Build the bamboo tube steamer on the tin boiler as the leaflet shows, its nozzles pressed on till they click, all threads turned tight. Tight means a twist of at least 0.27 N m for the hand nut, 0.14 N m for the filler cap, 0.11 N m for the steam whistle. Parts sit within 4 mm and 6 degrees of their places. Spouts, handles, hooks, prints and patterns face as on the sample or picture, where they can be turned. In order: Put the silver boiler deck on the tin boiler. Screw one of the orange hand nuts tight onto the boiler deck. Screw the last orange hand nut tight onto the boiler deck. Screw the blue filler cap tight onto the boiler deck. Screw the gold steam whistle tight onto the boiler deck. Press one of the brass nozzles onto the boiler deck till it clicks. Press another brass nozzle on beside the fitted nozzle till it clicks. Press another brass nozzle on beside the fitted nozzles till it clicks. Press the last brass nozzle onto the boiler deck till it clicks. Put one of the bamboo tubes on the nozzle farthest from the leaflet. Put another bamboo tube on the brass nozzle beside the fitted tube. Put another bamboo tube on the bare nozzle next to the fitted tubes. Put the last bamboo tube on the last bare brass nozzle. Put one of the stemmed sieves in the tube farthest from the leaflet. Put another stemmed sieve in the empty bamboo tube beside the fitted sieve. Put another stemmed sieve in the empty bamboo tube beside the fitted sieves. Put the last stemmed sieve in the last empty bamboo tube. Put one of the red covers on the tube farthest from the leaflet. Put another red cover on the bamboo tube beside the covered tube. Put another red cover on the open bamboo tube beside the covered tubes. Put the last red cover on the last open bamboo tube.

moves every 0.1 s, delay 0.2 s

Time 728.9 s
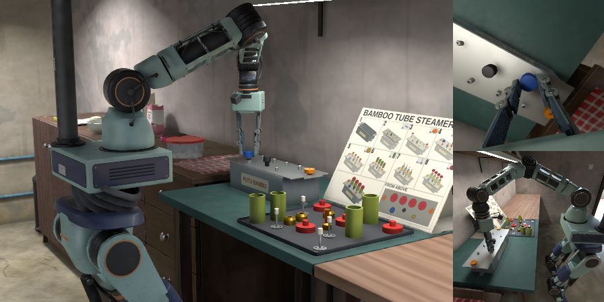C510 R515593781500600500404500527034e512496697

R500500500
R500502500
R500504500
R500504500
R500504500
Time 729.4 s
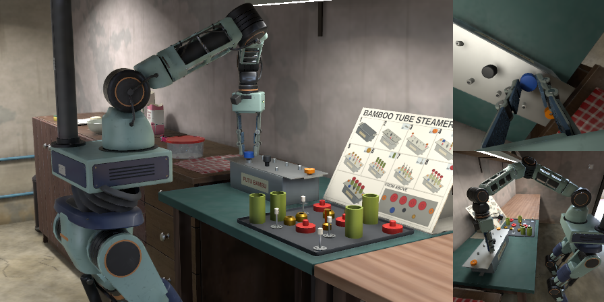C510 R515593781500600500404500527034e512496697

R500504500
R500505500
R500505500
R500504500
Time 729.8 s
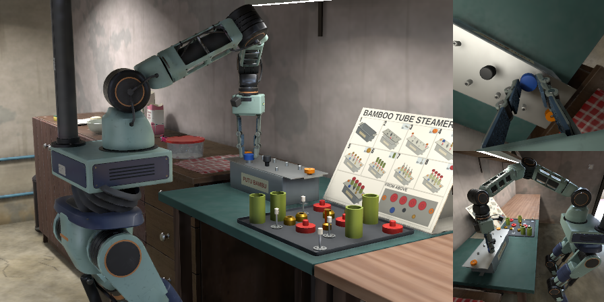C510 R515595781500600500404500527034e513497697

hold
R500500500
hold
hold
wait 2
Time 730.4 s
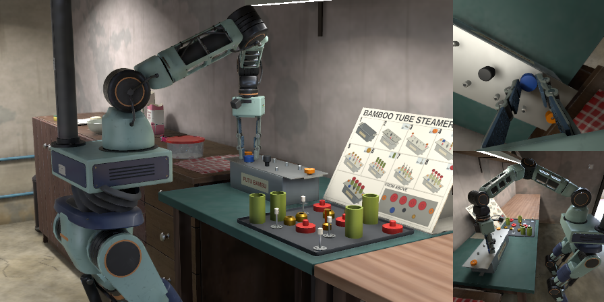C510 R515597781500600500404500527034e513497697

hold
R500500500500519500500
R500500500500538500500
R500500500500549500500
R500500500500553500500
R500500500500554500500e491490506
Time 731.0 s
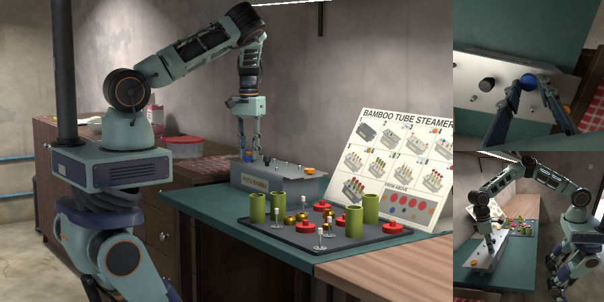C510 R515597781499600500420499561034e511495698

R500500500500551500500
R500500500500540500500
R500500500500526500500
R500500500500519500500
